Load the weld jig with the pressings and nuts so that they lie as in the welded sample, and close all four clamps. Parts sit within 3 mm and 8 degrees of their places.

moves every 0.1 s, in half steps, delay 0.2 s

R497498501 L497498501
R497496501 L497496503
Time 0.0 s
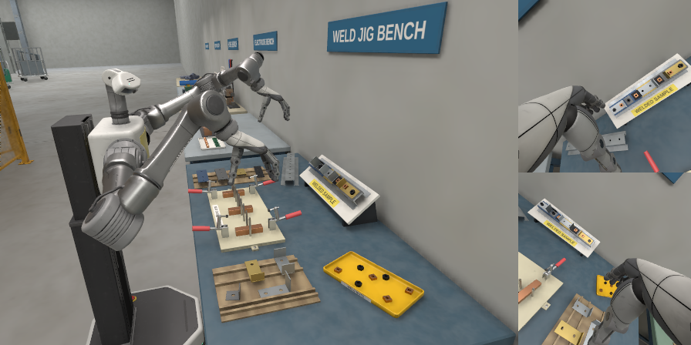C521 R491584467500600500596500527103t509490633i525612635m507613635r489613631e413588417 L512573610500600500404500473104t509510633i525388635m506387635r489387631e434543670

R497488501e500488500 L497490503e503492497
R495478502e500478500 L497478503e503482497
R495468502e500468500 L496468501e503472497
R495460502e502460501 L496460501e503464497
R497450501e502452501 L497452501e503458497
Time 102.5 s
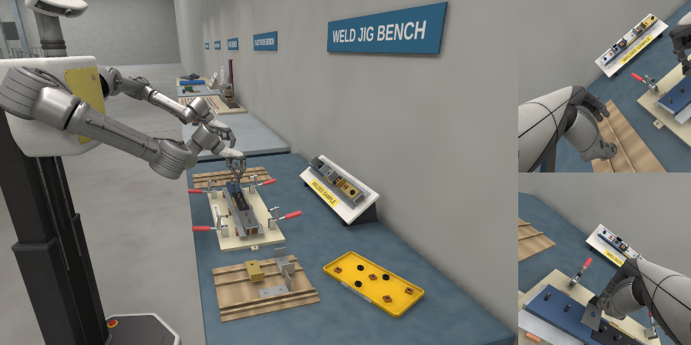C521 R473629582511599501597489522000t518545633i518557635m507549567r489547560e429574487 L451614643500600500401500488050t513482634i526417636m507416636r489456571e344541668

Rt505538478
Rt505538478
Rt505538478
Rt505538478
Rt505538478
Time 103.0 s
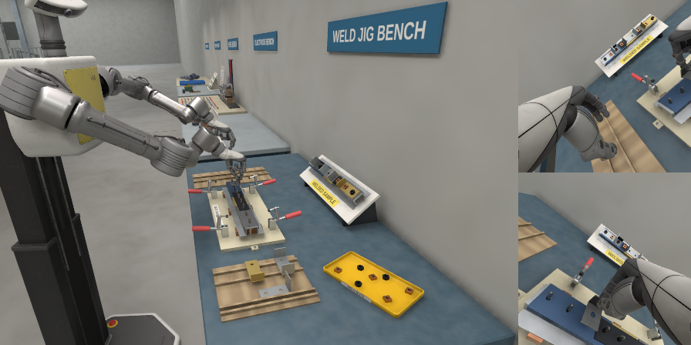C521 R473630583511599502597489522000t518545633i518557635m507549567r489547560e430573487 L451614643500600500401500488050t513482634i526417636m507416636r489456571e344541668

Rt505538478
Rt505538478
Rt505538478
Rt505538478
Rt505538478
R497500497t505538478
R496504494t505538478e502496505
R496508494501502498500t505538478e502492505
R497508497t505538478e502492507
R497510497t505538478e502494507
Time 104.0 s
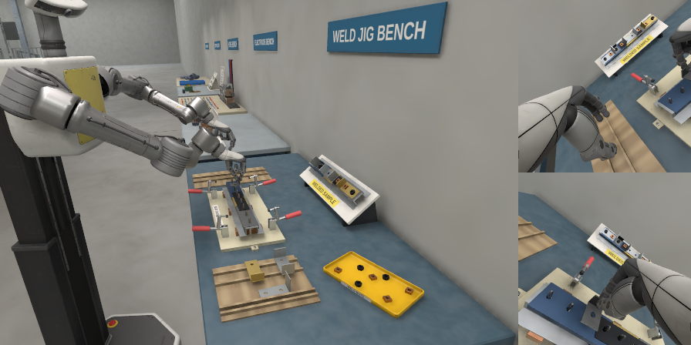C521 R472631582511599502597489522000t518545633i518557635m507549567r489547560e430573487 L451614643500600500401500488050t513482634i526417636m507416636r489456571e344541668

R497510497t505538478e502494507
R499508497t505538478e502492507
R499508497t505538478e502492507
R499508497t505538478e502494507
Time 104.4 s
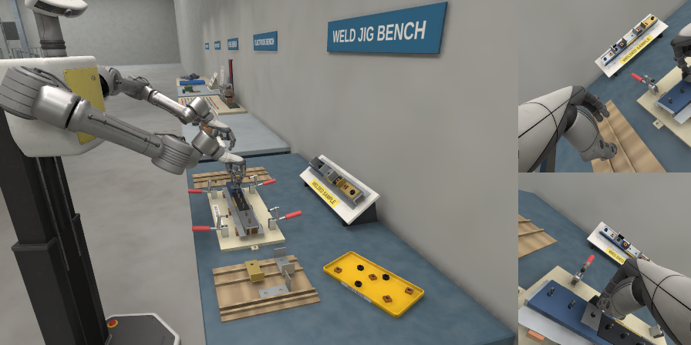C521 R472634582512599502597488521000t518545633i518557635m507549567r489547560e431572487 L451614643500600500401500488050t513482634i526417636m507416636r489456571e344541668

R497508497t505538478e501494509
R496510499t505538478e501492509
R497508497t505538478e501494509
R499502497t505538478
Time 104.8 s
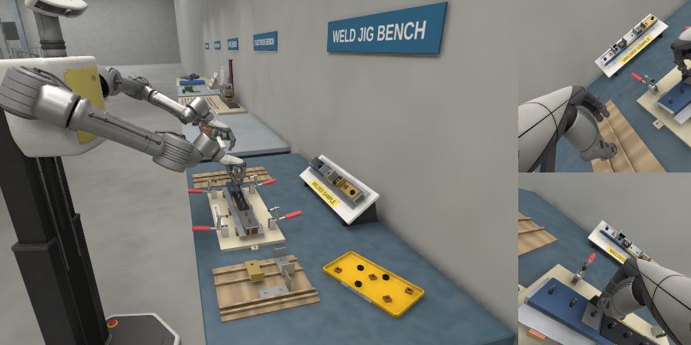C521 R472636582512599502597488521000t518545633i518557635m507549567r489547560e432571488 L451614643500600500401500488050t513482634i526417636m507416636r489456571e344541668

Rt505538478
Rt505538478
Rt505538478
Rt505538478
Rt503531484i507465480
R499498497t501513495i502486494
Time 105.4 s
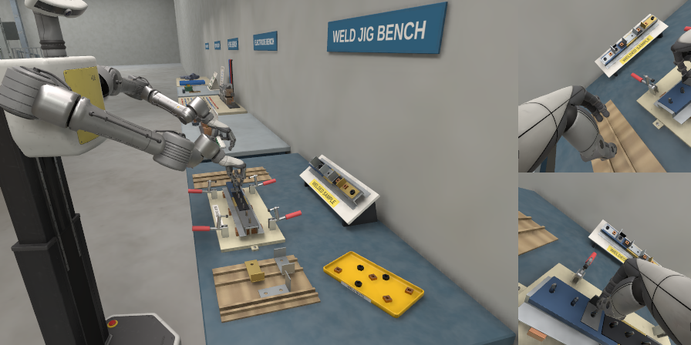C521 R472637582512599502597488521000t518545633i518557635m507549567r489547560e432570488 L451614643500600500401500488050t513482634i526417636m507416636r489456571e344541668

R501498498t500499500i500501500e505486510
R503498499e507480511
R503498499i500501500e507482511
Rt500500499
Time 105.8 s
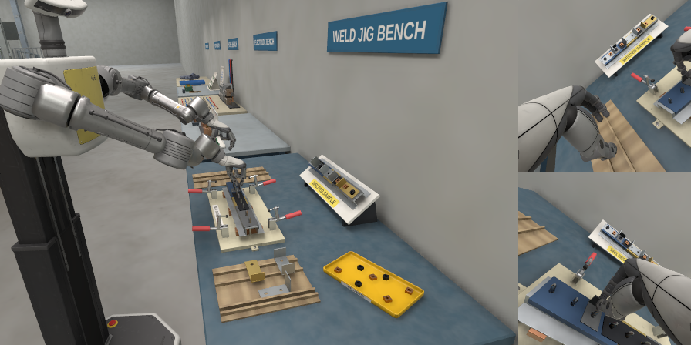C521 R473637582512599502597488521000t517543634i518559636m507549567r489547560e432569488 L451614643500600500401500488050t513482634i526417636m507416636r489456571e344541668

R501496498t500499499i500502499
R499486497t499495500i499506500m500500502r500499503e509480505
R499470497t499494500i499507500m500497505r500499505e519462507
R499456497t499495501i499504501m500500506r500499506e520458503
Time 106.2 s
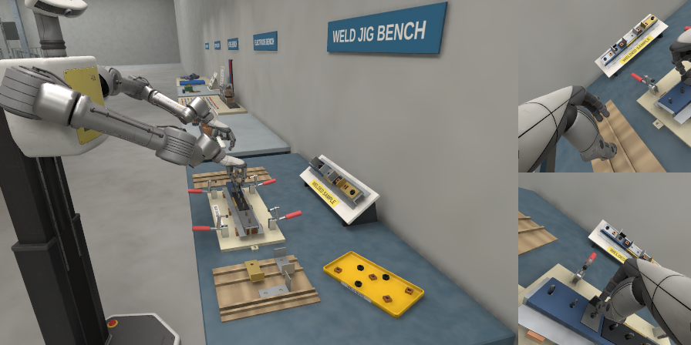C521 R473637582512599502597488521000t517541633i518560635m507549567r489547560e434567489 L451614643500600500401500488050t513482634i526417636m507416636r489456571e344541668

R497448497m500498506r500499506e517466500
R496450499t500500501m500500507r500499505e513472500
R496456499m500500506r500498504
R499474497r500498503
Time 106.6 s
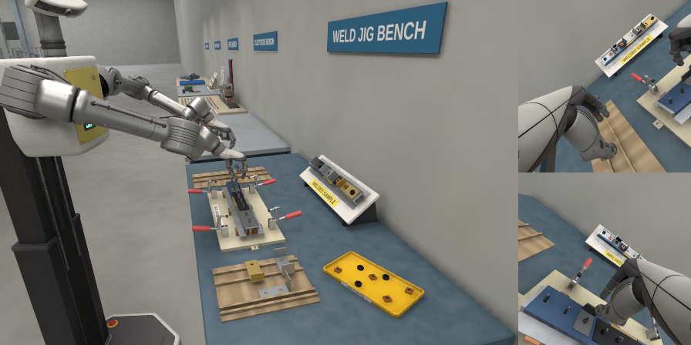C521 R473628582512599502597488521004t516535634i517565636m507547575r489545568e438559488 L451614643500600500401500488050t513482634i526417636m507416636r489456571e344541668

hold
Rm500500501
hold
hold
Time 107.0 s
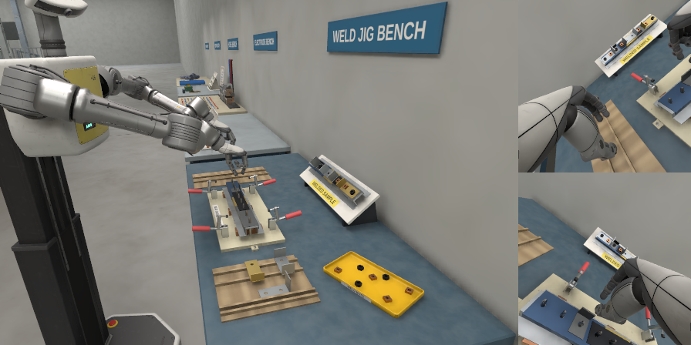C521 R473624582512599502597488521003t516536635i517565636m507547580r489543571e440556488 L451614643500600500401500488050t513482634i526417636m507416636r489456571e344541668

B501496506
B504488517
B507479530
R498496493 B510471542
B513463554
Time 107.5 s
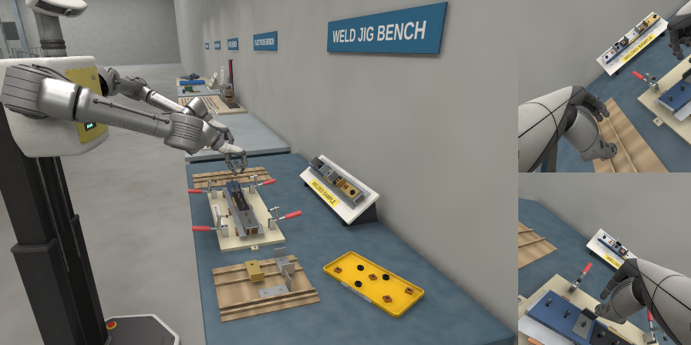C521 R472624584512599502596488524003t516536635i517565636m507547580r489543571e441556488 L448614644500600500401500485050t513482634i526417636m507416636r489456571e341541666

B516456564
B518452571
B520449575
B521447578
